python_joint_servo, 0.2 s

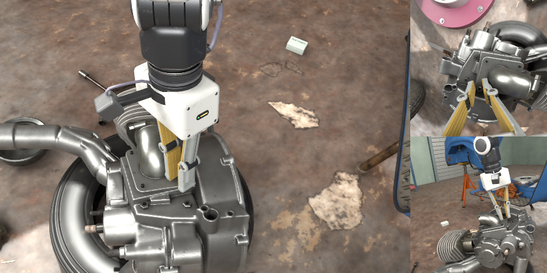R joints 37 102 68 -33 17 47, 356 -309 339, -15 -8 -99, 78 61 -17, 18. Camera 24 -275 871, 60 -11 -79, -4 -99 10
arm.servo_j([0.647, 1.781, 1.184, -0.576, 0.293, 0.823])
arm.gripper.move(0.018)

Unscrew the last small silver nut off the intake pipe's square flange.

arm.servo_j([0.629, 1.782, 1.197, -0.721, 0.277, 1.317])
arm.gripper.move(0.028)
